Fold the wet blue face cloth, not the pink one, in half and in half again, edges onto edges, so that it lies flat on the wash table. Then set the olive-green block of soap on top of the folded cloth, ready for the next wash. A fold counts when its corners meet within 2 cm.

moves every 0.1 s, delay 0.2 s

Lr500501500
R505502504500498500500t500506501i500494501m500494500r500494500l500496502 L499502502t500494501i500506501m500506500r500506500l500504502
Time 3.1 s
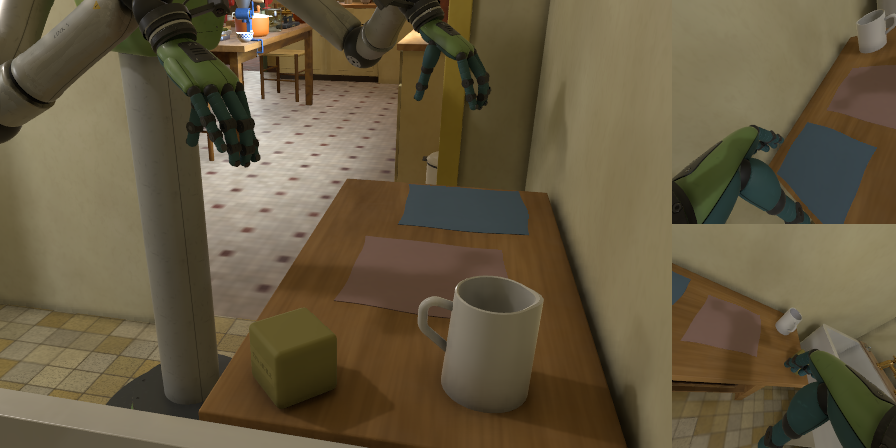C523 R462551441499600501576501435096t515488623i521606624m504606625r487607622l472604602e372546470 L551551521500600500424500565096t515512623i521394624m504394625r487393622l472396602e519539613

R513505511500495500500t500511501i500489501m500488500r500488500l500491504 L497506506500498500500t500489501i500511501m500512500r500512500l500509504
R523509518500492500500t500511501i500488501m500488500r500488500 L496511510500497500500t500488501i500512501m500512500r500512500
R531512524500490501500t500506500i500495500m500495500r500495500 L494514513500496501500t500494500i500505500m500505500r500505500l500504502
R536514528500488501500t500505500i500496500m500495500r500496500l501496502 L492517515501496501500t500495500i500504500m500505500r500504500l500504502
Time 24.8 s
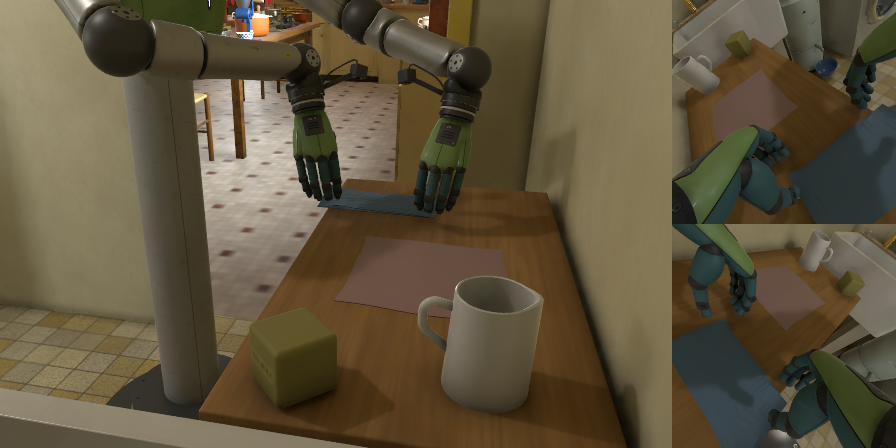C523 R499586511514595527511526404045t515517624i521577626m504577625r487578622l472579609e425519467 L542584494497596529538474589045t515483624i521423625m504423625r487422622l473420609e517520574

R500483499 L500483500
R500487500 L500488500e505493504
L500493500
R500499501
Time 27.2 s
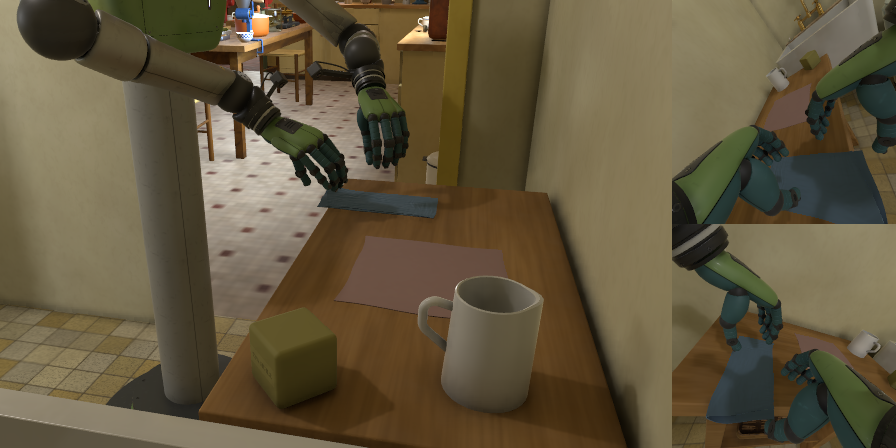C523 R495587511536593513582476448066t515506624i521587626m504588625r487588622l472590609e409514456 L517579520506597478472523593047t515484624i521423625m504422625r487422622l473420609e513541639

R500507501493484492500e492501497 L481510510491487498500
R500508501494484493500 L481511509491487497500
R500508500494484493500 L480512508491487497500
R500508500494484493500 L480512508490488497500
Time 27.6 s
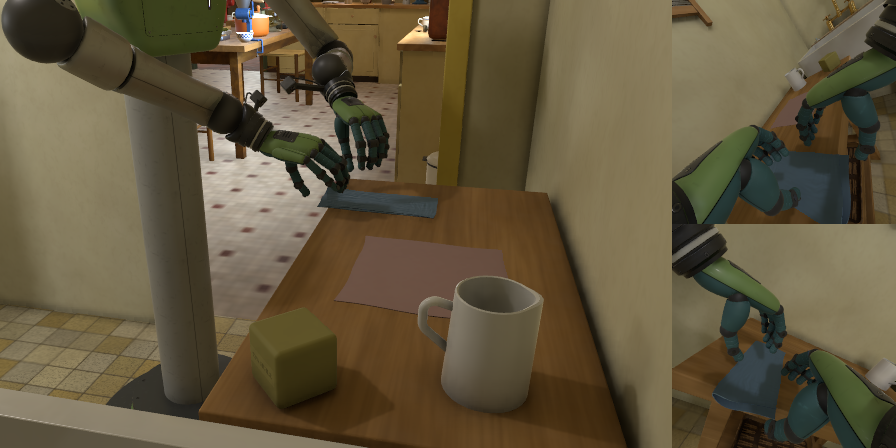C523 R495590511543589513588462472066t515506624i521587626m504588625r487588622l472590609e404515455 L509583524514593466456536582047t515484624i521423625m504422625r487422622l473420609e497553646

R500507501494485493500e491505499 L482511509491488497500
R500507501494486493500e492506500 L482511508492488497500e445517507
R499507501495487494500e492507500 L483510507492489498500e449512504
R500506500496491496500 L486509506495493498500e460507504
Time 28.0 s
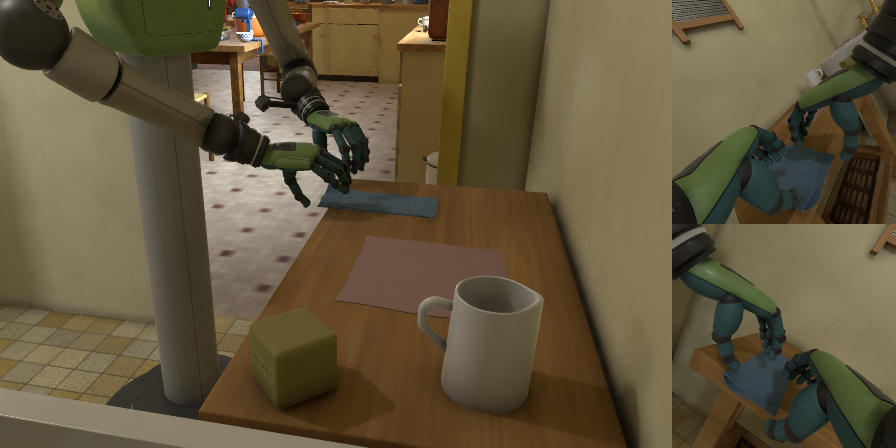C523 R496593512549586515587451497066t515506624i521587626m504588625r487588622l472590609e400517454 L501588528524587457443548566047t515484624i521423625m504422625r487422622l473420609e473562651

R500504500498495498500 L489506505498496499500e475503503
L495503503
R500501499 L498501500
hold
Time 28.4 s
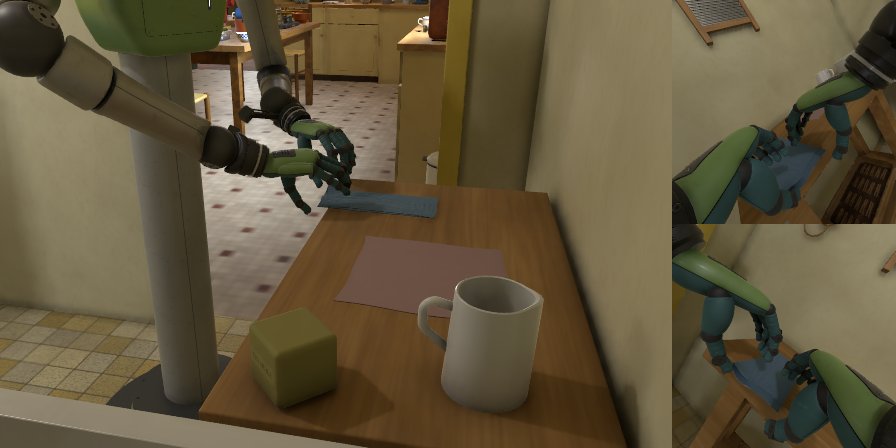C523 R496595512551585516585448507066t515506624i521587626m504588625r487588622l472590609e399519454 L497591530529585455439552559047t515484624i521423625m504422625r487422622l473420609e461564652

L500500500
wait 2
R500505500 L502506500
R500511500 L503513500
R500513501 L504516500
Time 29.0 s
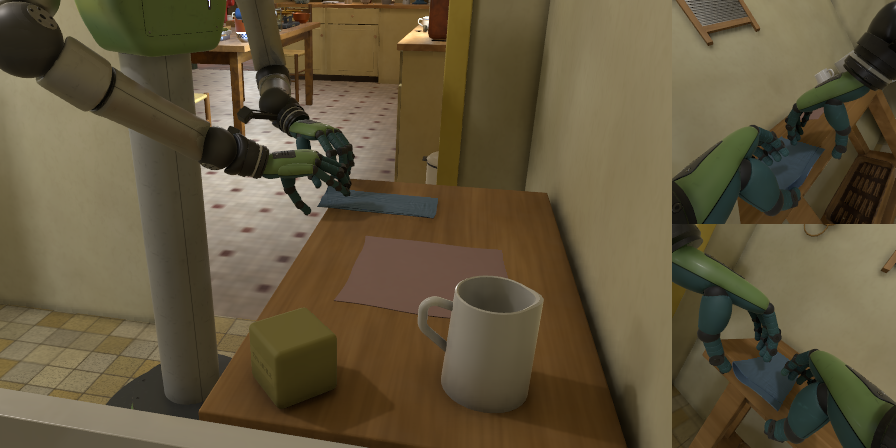C523 R496595512551585516585448507066t515506624i521587626m504588625r487588622l472590609e398520455 L497591530529585455439552559047t515484624i521423625m504422625r487422622l473420609e461564652

R500511500 L504515499499500500500
R500509500 L503512499
R500506500 L501508500
R500503500
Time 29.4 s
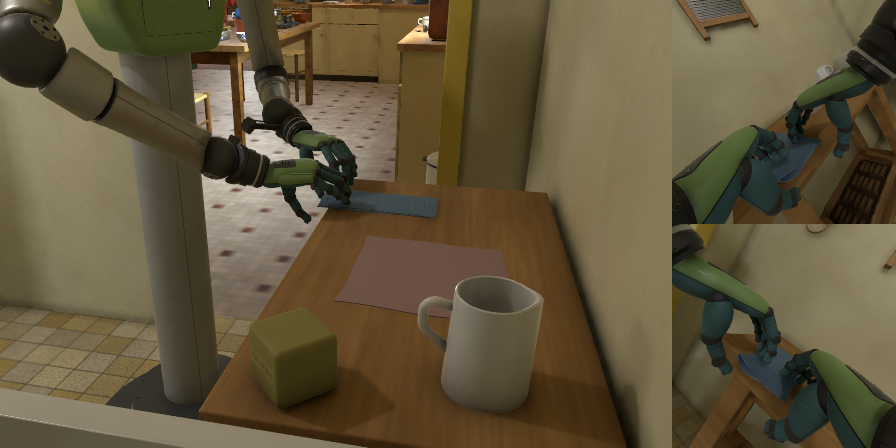C523 R496600512551585516585448507066t515506624i521587626m504588625r487588622l472590609e398524457 L499598529529584454439553559047t515484624i521423625m504422625r487422622l473420609e459565651

R500502500 L500501500
R500502500500500500500
hold
Rm500499501
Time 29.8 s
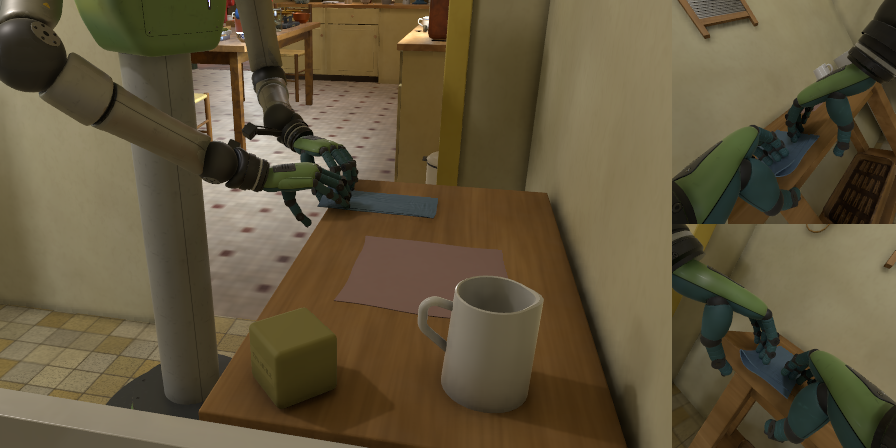C523 R496601512551584516585447507067t515506624i521587626m504588625r487588622l472590609e398525457 L499599529529584454439553559047t515484624i521423625m504422625r487422622l473420609e458565651

hold
Rm499498501
R499501501
R498501501
R497501501
R495501501
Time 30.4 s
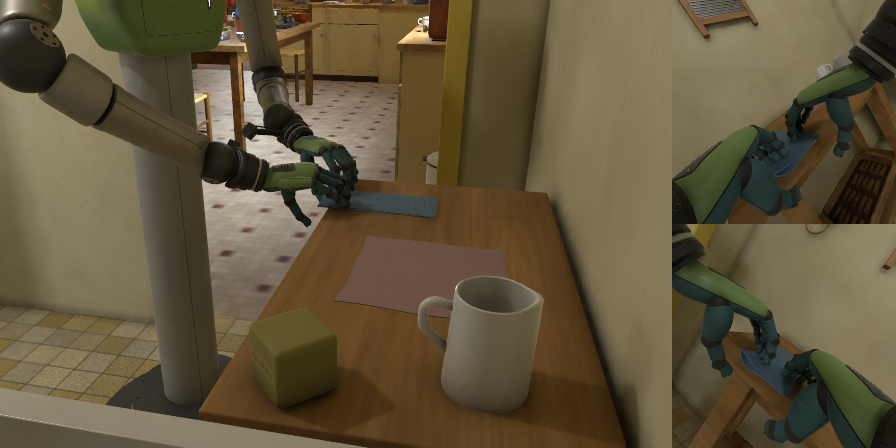C523 R496601512552584516584447507067t514506624i521587626m503589626r487588622l472590609e397525457 L499599529529584454439553559047t515484624i521423625m504422625r487422622l473420609e458565651

R494501501m501497500e500497498
R495501501
R497500501m501496499
Rm501495499
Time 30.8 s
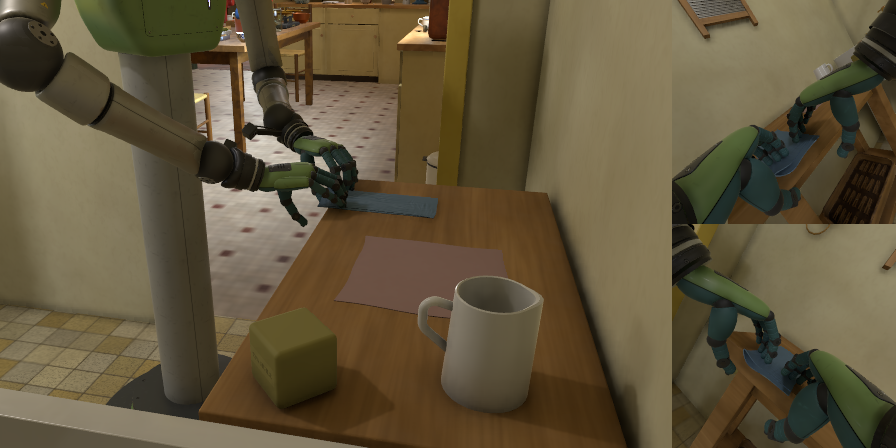C523 R494601512552584516584447507068t514506624i521587626m504590626r487588622l472590609e397524456 L499599529529584454439553559047t515484624i521423625m504422625r487422622l473420609e458565651

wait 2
R501500500t501501500i500501500m500499500r500496500l500497500
R502499501t501508500i500497500m500498500r500495500l500496500
R502499501t500502500i500499500r500499500l500499500
R502499501t500505500i500496500m500495500r500496500l500496500
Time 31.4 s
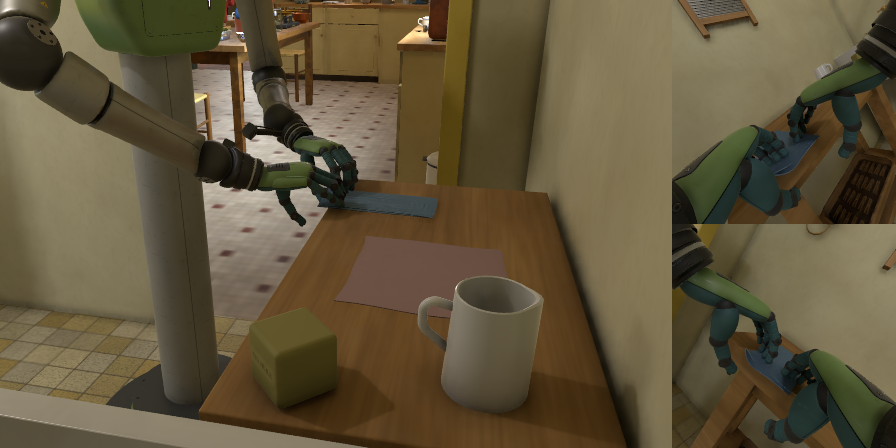C523 R493601513551584516585447507067t515507624i521588626m504588625r487586622l473587610e397524456 L499599529529584454439553559047t515484624i521423625m504422625r487422622l473420609e458565651

R502498500i500496500m500495500
R502498500t500504500m500495500r500495500
R502499501t500504500i500496500m500495500r500496500l500497500
R502499501t500504500i500495500m500495500r500495500l500496500 Lt500497500i500502500m500503500r500503500l500503500
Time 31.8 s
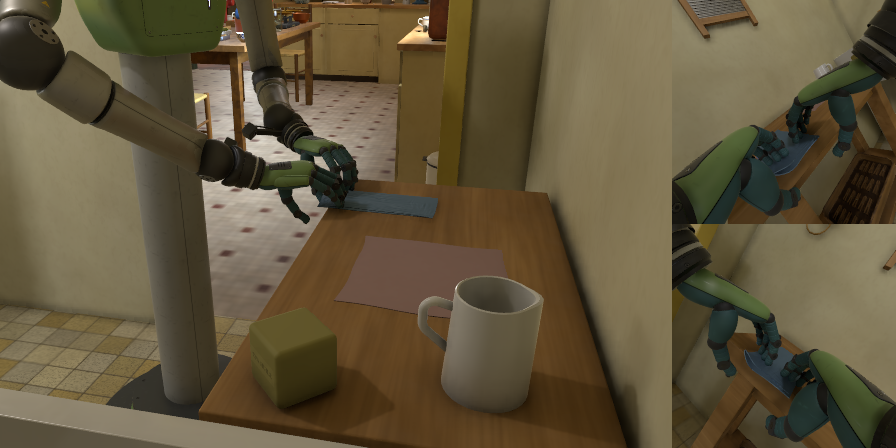C523 R494600513551584516585447507057t515512624i521583626m504584625r487582622l473582609e397523456 L499599529529584454439553559047t515484624i521423625m504422625r487422622l473420609e458565651

R502499500t500504500i500495500m500495500r500496500 L501500500t501493499m500502500r500506500l500506500
R502500500t500504500i500495500m500495500r500495500l500496500 L502500500t500497500m500502500r500502500l500502500
R502500500t500504500i500494500m500494500l500496500 L503500500t500496500i500502500r500505500l500505500
R502499500t500504500i500494500r500495500l500496500 L503499500t501488498i500507499m500505499
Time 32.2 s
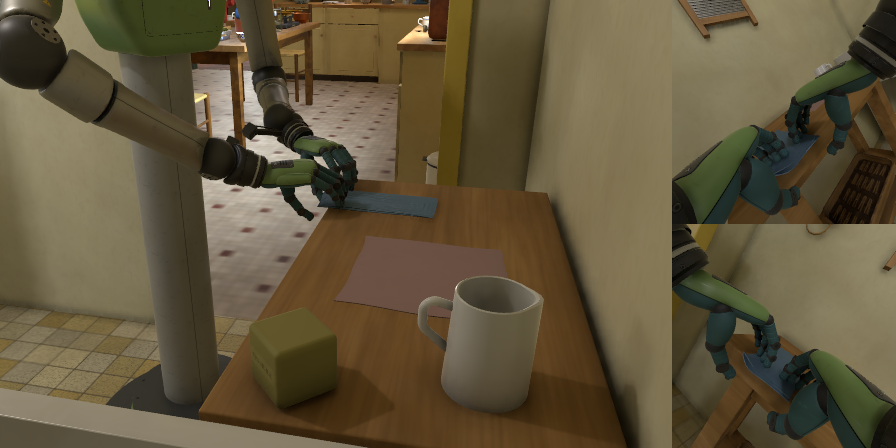C523 R495600513551584516585447507047t515517624i521578626m504580626r487576622l473578609e398523456 L499599529529584454439553559041t515480624i521424625m504424625r487425622l473424609e459565651

R502499499t500504500i500495500m500494500l500496500 L503499499t500497500i500504500m500505500
R502500499t500504500i500494500m500494500r500495500l500496500 L502499499t500498500i500504500m500505500r500504500l500504500
R502500499t500504500m500494500l500496500 L502499500i500503501m500505500
R502500499t500504500i500494499m500493499r500495500l500495500 L502499500t500498501m500505500r500505500l500505500
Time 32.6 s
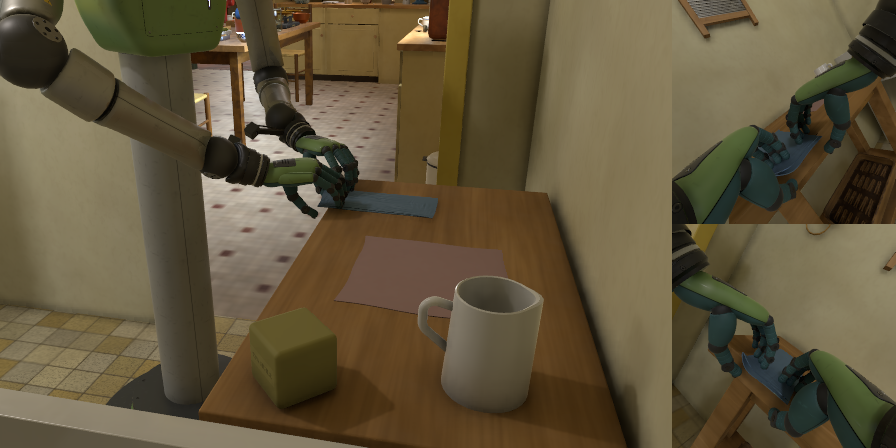C523 R496599513551584516585447507037t515522624i521572626m504576626r487571622l472573609e399523456 L500598529529584454439553559030t516473624i521429625m504428625r487429622l473427609e460565651

R502499499t500504500m500493499 L502498499i500504500m500505500
R501499499t499504500i500494500m500493499r500495500l500495500 L501498500t500496500i500506500m499506500r500505500l500505500
R500498500t499504500m500494499 L501497500t499496500m499506500l500503500
R500497500t500505500i500495500m500494499r500495500l500495500 L500497500t500493498i500503499m500503499r500504500l500504500
